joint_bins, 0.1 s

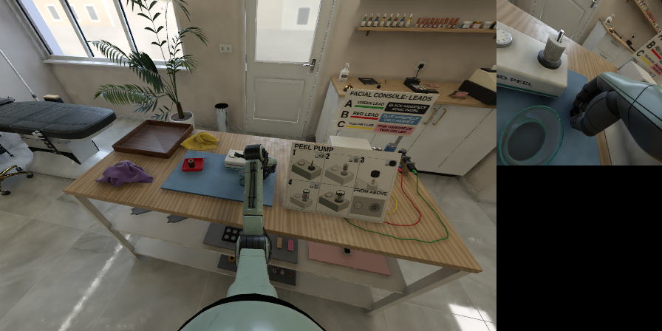R joints 0 37 85 -19 -90 28, 778 -47 35, 0 0 -100, 84 -54 0, 21, tips 20 37 148, 30 78 149, 8 77 149, -14 50 68. Torso joints 553. Camera 114 4 691, 75 3 -66, 4 -100 0

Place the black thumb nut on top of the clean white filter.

130 129 132 136 126 115 13 128 128 128 128 128 128 128 128 128 128 128 128 128
